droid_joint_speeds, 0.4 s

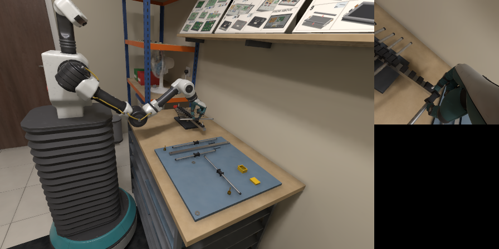R joints 49 -3 83 -1 -92 -2, 647 -189 131, 0 0 -100, 100 6 0, 16, tips 15 25 124, 15 68 126, 7 44 67, -10 42 59, -22 40 54. Torso joints 329. Base. Camera 106 -1039 542, 44 79 -42, 89 -45 9

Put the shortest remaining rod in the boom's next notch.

[0.26, -0.25, -0.60, 0.12, 0.30, -0.40, 0.99, 0.002, 0.003, 0.000, 0.002, -0.004, -0.001, 0.000, 0.000, 0.000, 0.000, 0.000, 0.000, 0.000, 0.000, 0.000, 0.000, 0.000, 0.000, 0.000]
